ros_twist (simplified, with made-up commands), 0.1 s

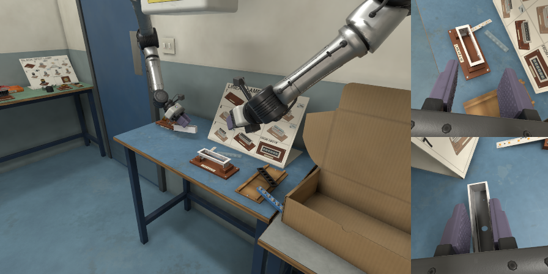R -113 -148 91, -28 73 -63, 94 35 -1, 26. L 70 268 253, -41 -71 -57, -87 50 0, 50. Base. Camera 668 634 526, -69 -58 -42, -64 77 -1

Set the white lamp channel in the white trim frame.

right_twist: {linear: {x: 0.079, y: 0.173, z: 0.042}, angular: {x: -0.01, y: 0.00, z: -0.32}}
right_gripper: {position: 0.020}
left_twist: {linear: {x: 0.000, y: 0.000, z: 0.000}, angular: {x: 0.00, y: 0.00, z: 0.00}}
left_gripper: {position: 0.050}
cmd_vel: {linear: {x: 0.000, y: 0.000}, angular: {z: 0.00}}
